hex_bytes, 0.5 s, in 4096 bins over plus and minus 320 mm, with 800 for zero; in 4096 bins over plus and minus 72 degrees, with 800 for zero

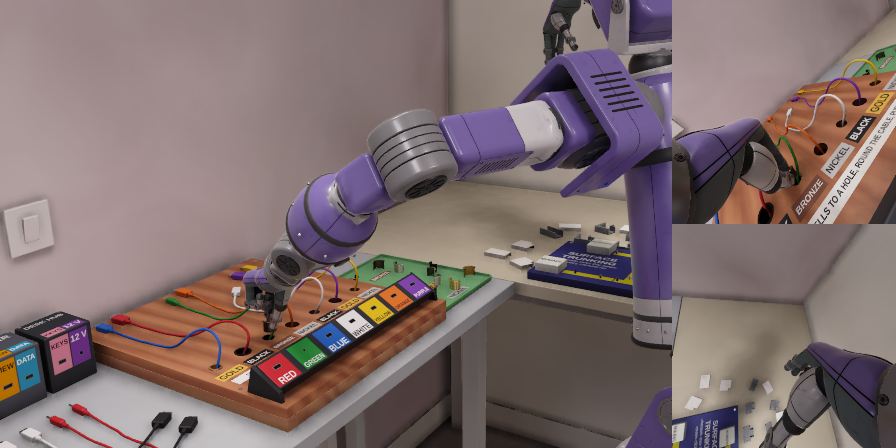R 519 208 1940, 10 88 -46, -22 47 85, 96, tips 15 -12 123, 21 106 124, 4 106 125, -13 107 122. L -141 569 1306, -11 98 17, 54 20 -82, 0, tips 16 -39 125, 16 -52 126, 7 -44 67, -10 -42 60. Base. Camera 645, -1 29 96, 100 5 0

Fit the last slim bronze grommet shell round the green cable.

8008008008008008000008008008008008008008008008008008008007F57F883A79E7B380EFFF800800800800800800800800800800800800800800800
